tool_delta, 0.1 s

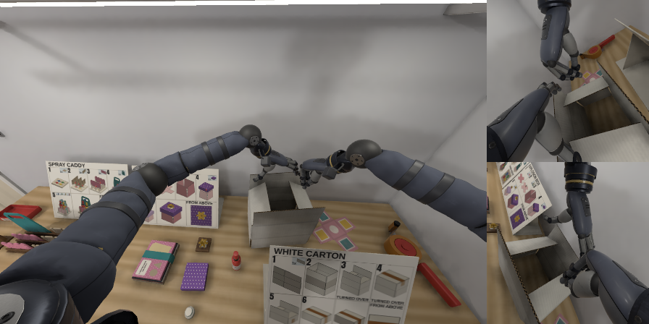R 226 435 403, 0 100 -1, -58 1 81, 0, tips 14 51 121, 22 47 124, 6 52 125, -13 51 121, -28 53 110. L 127 449 453, 0 100 0, -97 0 -23, 96, tips 15 36 106, 21 -130 107, 4 -131 108, -12 -131 105, -31 -125 83. Base. Camera 1565, 0 63 78, 100 0 0

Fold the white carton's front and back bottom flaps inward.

R529485505502500516500t506526484i497484491m499489495r500501500l500500500 L504493515500500504500t499500501i500500501m500500500r500500500l500500500 B500500500
